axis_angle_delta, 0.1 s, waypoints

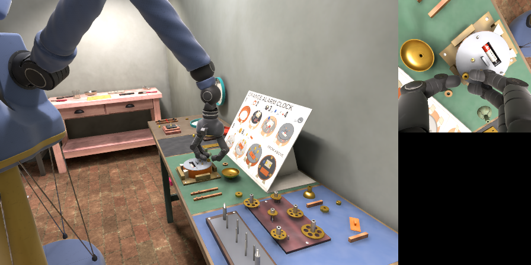R 145 -882 851, -2 6 -100, 14 99 5, 13, tips 0 -19 159, 15 17 160, -15 17 160. Base. Camera -760 -1134 1281, 90 29 -32, 29 -96 -6

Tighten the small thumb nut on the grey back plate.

position: 0.0 0.5 0.1; rotation: 0.01 -0.05 1.00 35.1; gripper: 1.3; thumb: 0.0 0.0 0.0; index: 0.0 0.0 0.0; middle: 0.0 0.0 0.0
base: 0.0 0.0 0.0
